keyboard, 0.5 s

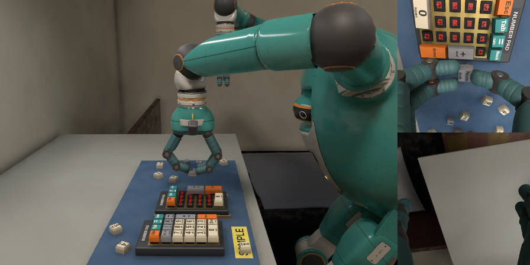R 84 128 1202, 0 100 0, -12 0 -99, 126, tips 0 -75 146, 12 74 147, -12 74 147. L -13 276 729, 1 100 0, -100 1 3, 11, tips 0 16 130, 12 -12 131, -12 -12 131. Camera 349, 0 25 97, 100 1 0

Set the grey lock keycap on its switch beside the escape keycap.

L> a22 f10 s64 x11
